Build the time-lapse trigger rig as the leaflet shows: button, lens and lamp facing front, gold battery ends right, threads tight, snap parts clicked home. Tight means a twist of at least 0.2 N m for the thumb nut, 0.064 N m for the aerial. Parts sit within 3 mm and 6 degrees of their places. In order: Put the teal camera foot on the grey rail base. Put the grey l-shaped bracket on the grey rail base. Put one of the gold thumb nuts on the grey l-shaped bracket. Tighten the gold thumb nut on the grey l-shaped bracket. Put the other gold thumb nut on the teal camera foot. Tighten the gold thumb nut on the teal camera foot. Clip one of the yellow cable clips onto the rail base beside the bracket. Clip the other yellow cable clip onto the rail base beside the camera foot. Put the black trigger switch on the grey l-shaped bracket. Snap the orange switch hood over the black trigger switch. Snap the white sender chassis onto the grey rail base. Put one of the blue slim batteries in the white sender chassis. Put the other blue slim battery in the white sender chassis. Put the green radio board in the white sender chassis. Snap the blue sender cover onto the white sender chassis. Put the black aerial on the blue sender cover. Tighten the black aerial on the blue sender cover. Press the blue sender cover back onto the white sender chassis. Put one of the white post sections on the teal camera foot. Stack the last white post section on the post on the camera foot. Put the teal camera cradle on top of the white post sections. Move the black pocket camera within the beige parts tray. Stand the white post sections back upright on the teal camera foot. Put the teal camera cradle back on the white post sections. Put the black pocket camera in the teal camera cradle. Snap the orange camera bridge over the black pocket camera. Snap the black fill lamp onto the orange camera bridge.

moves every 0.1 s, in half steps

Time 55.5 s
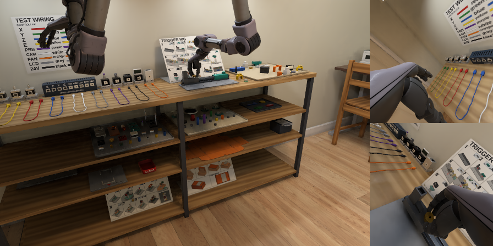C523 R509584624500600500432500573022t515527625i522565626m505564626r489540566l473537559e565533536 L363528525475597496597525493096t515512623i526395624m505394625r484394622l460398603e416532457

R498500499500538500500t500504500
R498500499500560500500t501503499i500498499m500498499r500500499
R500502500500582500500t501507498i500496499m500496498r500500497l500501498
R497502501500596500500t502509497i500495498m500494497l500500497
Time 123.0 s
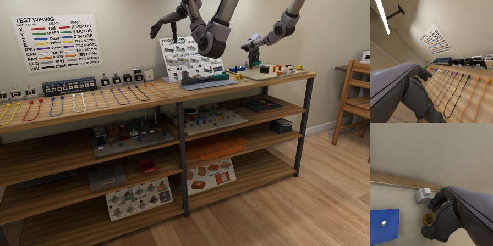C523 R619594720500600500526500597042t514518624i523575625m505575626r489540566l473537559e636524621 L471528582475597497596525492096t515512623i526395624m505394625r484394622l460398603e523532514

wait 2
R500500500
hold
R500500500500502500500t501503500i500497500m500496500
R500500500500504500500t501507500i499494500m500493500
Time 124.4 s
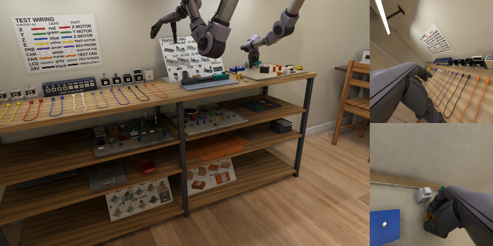C523 R619594719500600500529500596019t515529624i522563625m505563626r489540563l473538557e636524621 L471528582475597497596525492096t515512623i526395624m505394625r484394622l460398603e523532514

R502460497500492500500i499493498m500491496r500500497l500500498
R503466492500482500500t501515496r500500497l500500498
R505478484500472500500l500500498
R508484481500466500500r500500497l500500498
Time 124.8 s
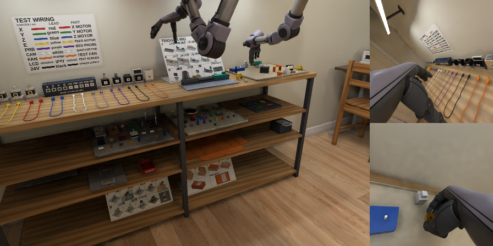C523 R620588717500600500513500599018t515529624i522562625m505563626r489540560l473537554e641528616 L471528582475597497597525492096t515512623i526395624m505394625r484394622l460398603e523532514

R510484480500464500500t501517495m500490496l500501498
R508484481500462500500t501519494i499492498r500501497l500501498
R508484481500462500500t501521493i499491497m500488495l500501498
R509484479499462502500
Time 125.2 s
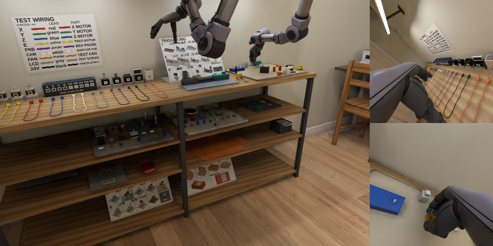C523 R622584713500600501486499599018t515530624i522562625m505563626r488541557l473539552e651530612 L471528582475597497597525492096t515512623i526395624m505394625r484394622l460398603e523532514

R509484479499462502500r500501499l500501499
R509484479499462502500
R509484479500462500500
R509484482500462500500
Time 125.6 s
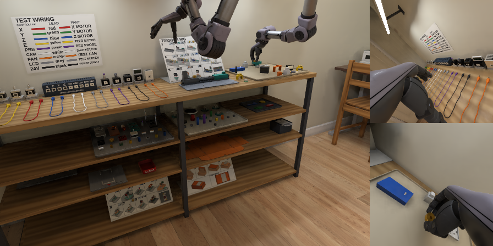C523 R623581708500600501459499591018t515530624i522562625m505563626r488542556l472539551e662529610 L471528582475597497597525492096t515512623i526395624m505394625r484394622l460398603e523532514

R508484481499462502500
R509484479497462501500
R509484479498462499500
R509484482500462500500
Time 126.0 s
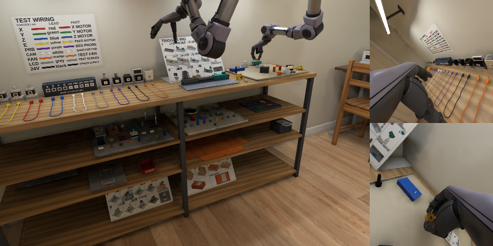C523 R625578704501600501435500576018t515530624i522562625m505563626r488542556l472539551e671527611 L471528582475597497597525492096t515512623i526395624m505394625r484394622l460398603e523532514

R509482482499464502500
R510484480497462501500
R509484479499462502500
R508484481499464502500
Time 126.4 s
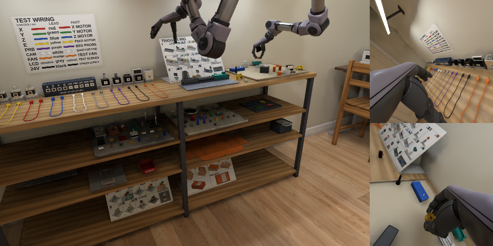C523 R627574700500600501416500555018t515530624i522562625m505563626r488542556l472539551e679522613 L471528582475597497597525492096t515512623i526395624m505394625r484394622l460398603e523532514

R509484482499464502500
R510484480498462499500
R510484480498464499500
R506486483499466502500
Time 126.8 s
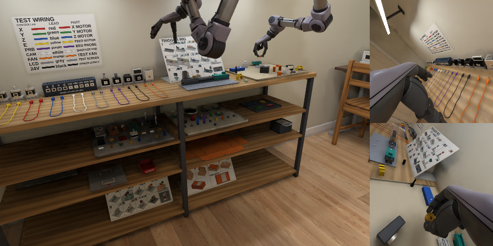C523 R629571695500600501405500530018t515530624i522562625m505563626r488542556l472539551e684518616 L471528582475597497596525492096t515512623i526395624m505394625r484394622l460398603e523532514

R507488485499470502500
R505490489498478499500t502518495i500494498m500490496r500501499l500501499
R503494492498488499500t502516495i500495498
R501498498500494500500t502515496m500491497
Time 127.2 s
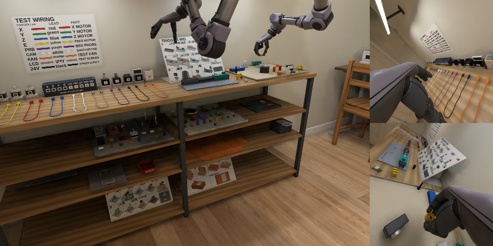C523 R629569693500600500401500516018t515529624i522562625m505563626r488543555l472540550e686516618 L471528582475597497596525492096t515512623i526395624m505394625r484394622l460398603e523532514

hold
hold
hold
B500503500
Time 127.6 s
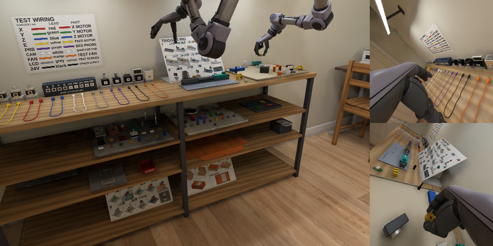C523 R629569693500600501401500516018t515529624i522562625m505563626r488543555l472540550e686515618 L471528582475597497596525492096t515512623i526395624m505394625r484394622l460398603e523532514

B501509500
B503519500
R497500498 B504529500
B505539500
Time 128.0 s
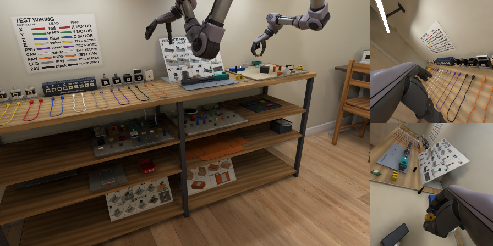C523 R623569690500600501401500516018t515529624i522562625m505563626r488543555l472540550e680515615 L464528579475597497597525492096t515512623i526395624m505394625r484394622l460398603e517532511

B505546501
B506553501
B507560500
B508564500
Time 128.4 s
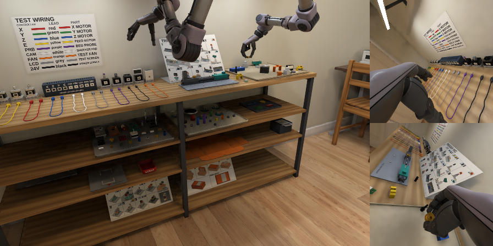C523 R600569677500600500401500516018t515529624i522562625m505563626r488543555l472540550e660515604 L441528566475597496596525492096t515512623i526395624m505394625r484394622l460398603e497532500

B508567501
B508569501
B509569500
B509567500
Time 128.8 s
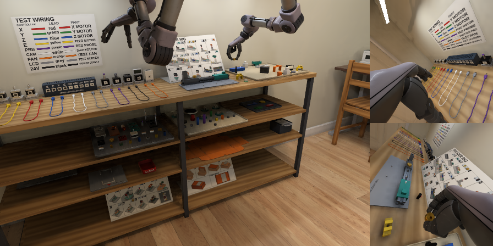C523 R573569663500600500401500516018t515529624i522562625m505563626r488543555l472540550e634515590 L415528552475597496596525492096t515512623i526395624m505394625r484394622l460398603e471532486

B508564500
B507561501
B506556501
B506548501
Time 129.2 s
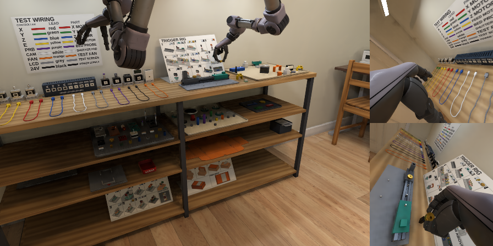C523 R551569651500600501401500515018t515529624i522562625m505563626r488543555l472540550e611515578 L393528540475597496597525492096t515512623i526395624m505394625r484394622l460398603e448532473

Rt500514496i500495499m500490496 B505541500
B504531500
B502520500
B501511500
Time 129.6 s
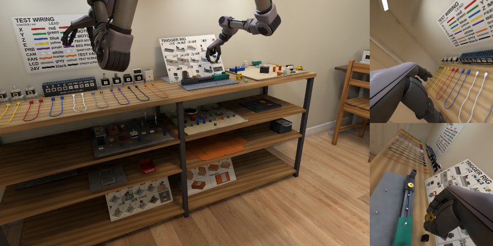C523 R540569645500600501401500515018t515529624i522562625m505563626r488543555l472540550e598515571 L382528534475597496597525493096t515512623i526395624m505394625r484394622l460398603e435532466

hold
hold
hold
hold
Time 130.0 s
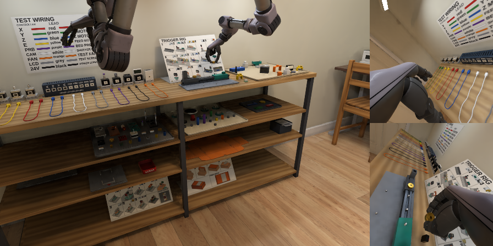C523 R540569645500600501401500515018t515529624i522562625m505563626r488543555l472540550e597515571 L382528534475597496597525493096t515512623i526395624m505394625r484394622l460398603e435532466

hold
R502504497500494500500
R503508492500486500500
R503514488500478500500
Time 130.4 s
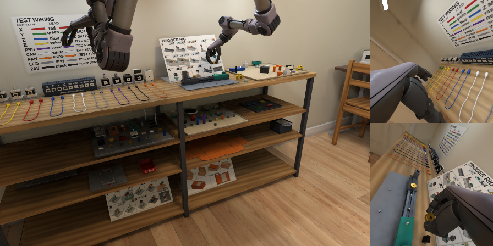C523 R541570644500600501400500509018t515529624i522562625m505563626r488543555l472540550e597515571 L382528534475597496597525493096t515512623i526395624m505394625r484394622l460398603e435532466

R503516485500472500500
R505520482500468500500
R505520482500466500500
R508522481500464500500
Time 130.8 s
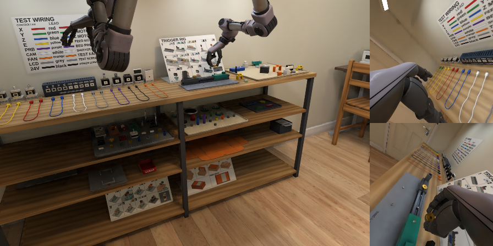C523 R542575641500600501401500485018t515529624i522562625m505563626r488543555l472540550e594516572 L382528534475597496597525493096t515512623i526395624m505394625r484394622l460398603e435532466

R508520481498466499500t501515495i500494498
R506520483498468499500
R504520486500470500500t501516495m500489495
R502524489500480500500t501518495i500493498
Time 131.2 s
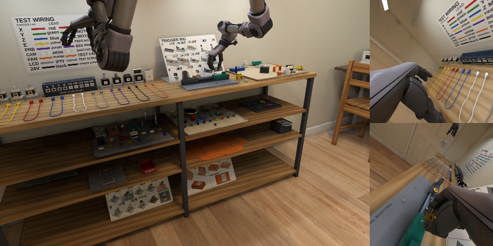C523 R543579637500600501407500463018t515530624i522562625m505563626r488543555l472540550e589518574 L382528534475597496597525493096t515512623i526395624m505394625r484394622l460398603e435532466

R502526494498490499500m500488494
R502518497t501519494m500488495
hold
hold
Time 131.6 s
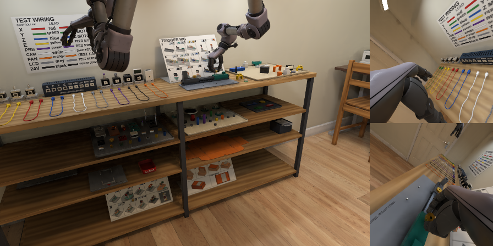C523 R543582636500600500408500460018t515529624i522562625m505563626r488543555l472540550e586519574 L382528534475597496597525493096t515512623i526395624m505394625r484394622l460398603e435532466

hold
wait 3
R502500501
hold
hold
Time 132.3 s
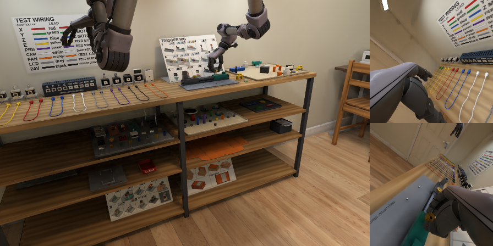C523 R543582637500600500408500460018t514530624i522562625m505563626r488543555l472540550e586519574 L382528534475597496597525493096t515512623i526395624m505394625r484394622l460398603e435532466

hold
R503502499504500505500
R504504498508500510500
R505506496
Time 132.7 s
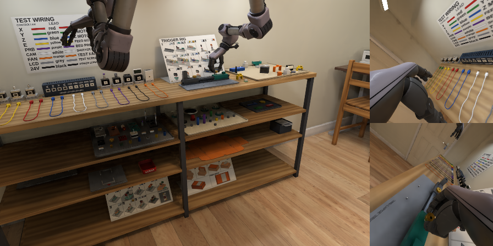C523 R543583636497600503408498460018t514530624i522562625m505563626r488543555l472540550e589519573 L382528534475597496597525493096t515512623i526395624m505394625r484394622l460398603e435532466

R501506498
R499506502
R500508500
R501508498
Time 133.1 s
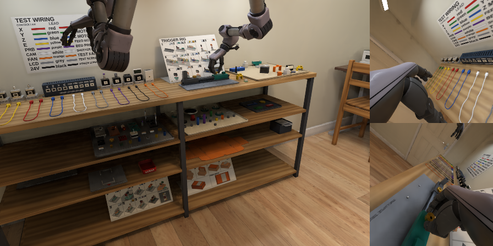C523 R544584636496600503408497460018t514530624i522562625m505563626r488543555l472540550e589519572 L382528534475597496597525493096t515512623i526395624m505394625r484394622l460398603e435532466

hold
R502502501
hold
Rt503519494m500487494
Rt503520494i500492498m500486494
R502500501500502500500t502519494i500493498m500488494
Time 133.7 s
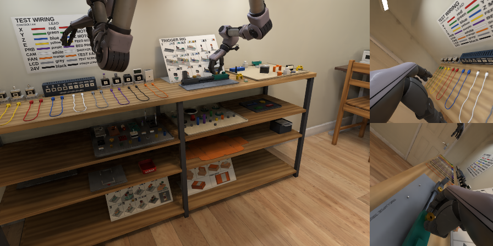C523 R544585636496600503408497460018t515530624i522562625m505563626r488543555l472540550e588519572 L382528534475597496597525493096t515512623i526395624m505394625r484394622l460398603e435532466

R500500500500518500500t502516495i500494498m500489495
R500500500500540500500t501514496
R500500500500568500500t501513497i500495499m500490496
R499500497500590500500t501512497
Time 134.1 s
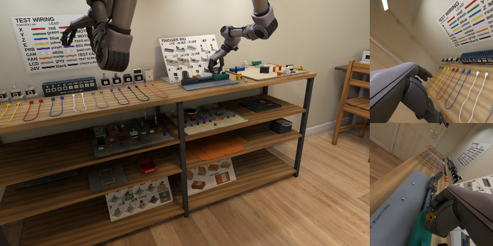C523 R543585636497600504401498488018t515530624i522563625m505563626r488543555l472540550e596519567 L382528534475597496597525493096t515512623i526395624m505394625r484394622l460398603e435532466

R499500497500598500500t500512497i500495499
R498502499502602501500t500511497m500490496
R497502498502600501500t500510497m500490496
R497500498502600501500
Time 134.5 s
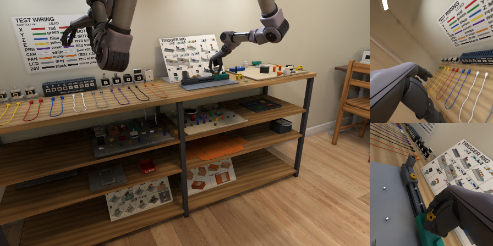C523 R543585636501600505418498557018t515530624i522563625m505564626r488543555l472540550e601523551 L382528534475597496597525493096t515512623i526395624m505394625r484394622l460398603e435532466

R497502501501600498500
R497502501501600498500
R497502501501602498500i500496499
R499502502501602498500
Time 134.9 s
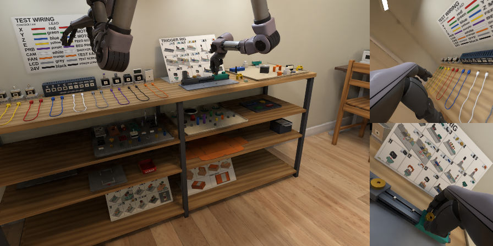C523 R542585637503600503477498597018t515530624i522563625m505564626r488543555l472540550e585533539 L382528534475597496597525493096t515512623i526395624m505394625r484394622l460398603e435532466

R499502502501600498500
R499502502499602497500
R499502502499602497500
R499502502499604497500
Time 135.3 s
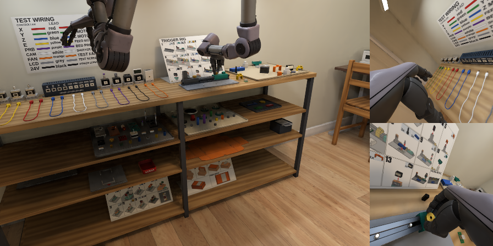C523 R542585637504600500539498592019t515530624i522563625m505564626r488543555l472540550e564537541 L382528534475597496597525493096t515512623i526395624m505394625r484394622l460398603e435532466

R500502500498602499500
R500502500498602499500
R500502500498602499500
R500500500497594498500
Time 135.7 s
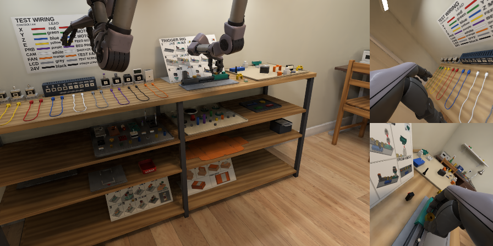C523 R543585638503600498594498533018t514530624i522562625m505564626r488543555l472540550e549533555 L382528534475597496596525493096t515512623i526395624m505394625r484394622l460398603e435532466

R498500499497562498500
hold
Rt502510498
hold
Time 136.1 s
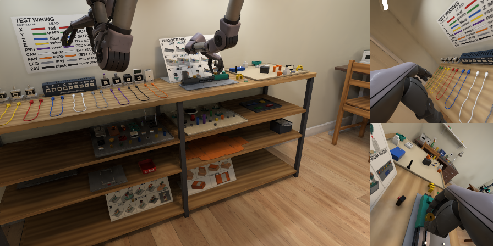C523 R543585638503600496600497506018t515530624i522563625m505564626r488543555l472540550e545530562 L382528534475597496597525493096t515512623i526395624m505394625r484394622l460398603e435532466

Rt501507498i500497499m500493497
R499500497504494505500t500502499i500499499m500497499
R500500496507486507500t499500500i500501500m500501500
R499496494507468504500t499499500
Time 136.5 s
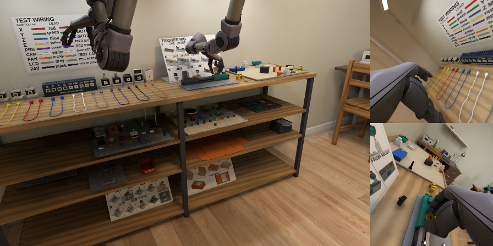C523 R543585638500600499599500511020t515529624i522563625m505564626r488543555l472540550e547532559 L382528534475597496597525493096t515512623i526395624m505394625r484394622l460398603e435532466

R498494496503446502500i500501500m500501500
R499496497502422501500t500499500i500501500m500501500
R501498498500404500500t500497500i500502500m500503500
R501498498500396500500t500494500i501506500m500507499r500499503l500499503
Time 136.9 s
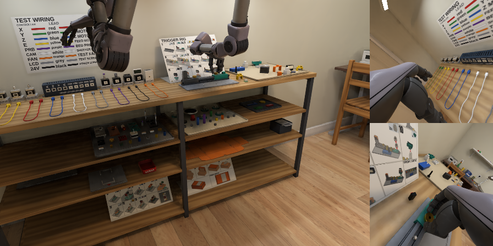C523 R543584637500600500580500560024t515527624i522566626m505567626r488543555l472540550e557536547 L382528534475597496597525493096t515512623i526395624m505394625r484394622l460398603e435532466

R501500498502394501500t500495500m500505499r500497506l501498505
R501500498502394501500t501498500i500503500m500502499r500498507l501498506
R502500497502394501500r500499506l500499505
R501498498501394503500r500500505l500499504
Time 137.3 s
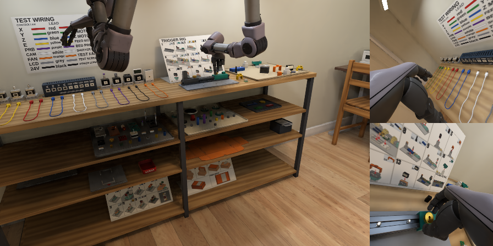C523 R543584637501600500514500599033t515523624i523571626m505571625r489540563l473538557e576536539 L382528534475597496597525493096t515512623i526395624m505394625r484394622l460398603e435532466

R503498499501394503500
R503498499501392503500
R503500499499394502500
R502500501499394502500
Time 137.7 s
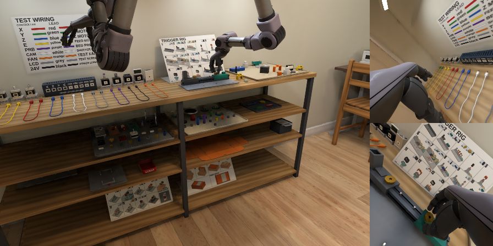C523 R543584636501600500448500586033t515523624i523571626m505571625r489540566l473537559e596527546 L382528534475597496597525493096t515512623i526395624m505394625r484394622l460398603e435532466

R503500502499394502500
R503500502498394503500
R502500504496394502500
R501502503497394501500
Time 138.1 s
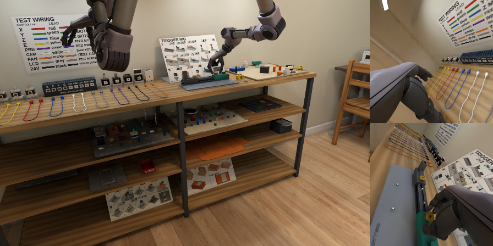C523 R544584637501600501401501514033t515523624i523571626m505571625r489540566l473537559e599519563 L382528534475597496597525493096t515512623i526395624m505394625r484394622l460398603e435532466

R501502503499402502500
R498502499498434503500
hold
R501500498
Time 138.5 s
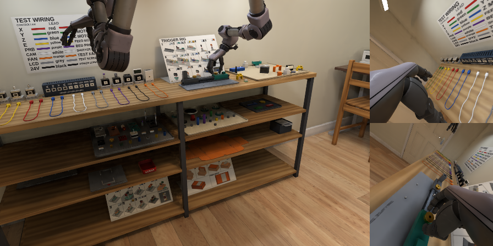C523 R543585637499600501405499468033t515523624i523571626m505571625r489540566l473537559e588519572 L382528534475597496597525493096t515512623i526395624m505394625r484394622l460398603e435532466

hold
Rt500502500i500498500m500499500
R500500500498502499500t500505500i499494500m500495500
R503500499498506499500
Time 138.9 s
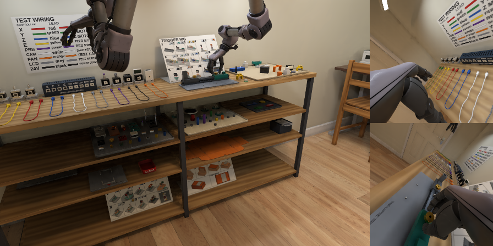C523 R544585637500600500405500468029t515525624i522568626m505570625r489540566l473537559e588519572 L382528534475597496597525493096t515512623i526395624m505394625r484394622l460398603e435532466

R501498498500512500500t500504500i500495500m500495500
R501498498500516500500t500501500i500499500m500498500
R500500500500524500500t500503499i500497499
R502500501500536500500t500507498i500496499m500498499r500500497l500500498
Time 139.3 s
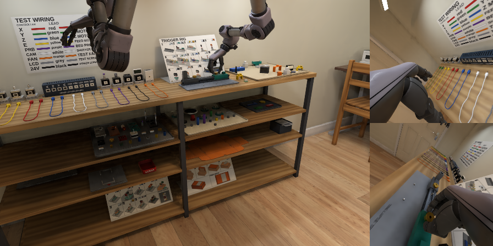C523 R543584637500600500402500480022t515528624i522565626m505566625r489540566l473537559e591519570 L382528534475597496597525493096t515512623i526395624m505394625r484394622l460398603e435532466

R501502498500562500500t500505499m500499499
R500502500500582500500t501505499i500495499m500497499r500500497l500500497
R500500500500594500500t501506499i500494499m500496499r500500497
R500500500500596500500t501507499l500500498
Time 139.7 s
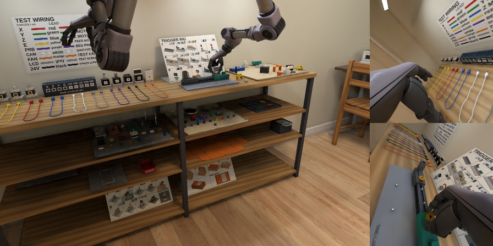C523 R543585636500600499406501534020t515530624i522565626m505566625r489541562l473537556e600520559 L382528534475597496597525493096t515512623i526395624m505394625r484394622l460398603e435532466

R500500500503596499500t501508498i499493498m500496499r500500497l500500498
R500502500503596499500t501509497i499492497m500495498r500501497l500500498
R500502500501596498500l500501498
R499500502501598498500i499493498r500501497l500501498
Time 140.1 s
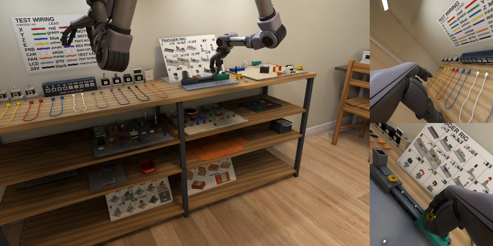C523 R543585636499600499451500587019t515530624i522564625m505565625r488541558l473538554e594528545 L382528534475597496597525493096t515512623i526395624m505394625r484394622l460398603e435532466

R500500500501596498500t501509498r500501498l500501498
R500502500501598498500
R501502503499598497500
R501500503499596497500m500496499r500501499l500501499
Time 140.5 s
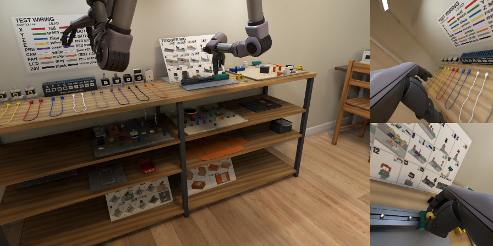C523 R543585637499600500519501598019t515530624i522564625m505565624r488542556l473538552e576536539 L382528534475597496596525493096t515512623i526395624m505394625r484394622l460398603e435532466

R502500501499596497500
R502502501499594497500
R502502501499594497500
R500502500498596499500
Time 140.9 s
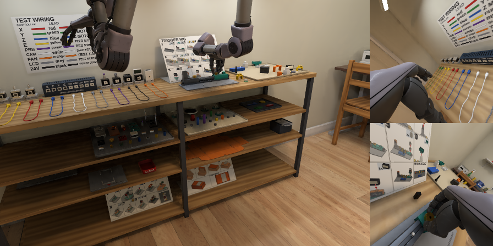C523 R543585637499600500573500569019t515530624i522563625m505564625r488543555l472539551e558536547 L382528534474597496596525493096t515512623i526395624m505394625r484394622l460398603e435532466

R502502501498596499500
R502500501498588499500
R501500498498554499500
R501500498498522499500
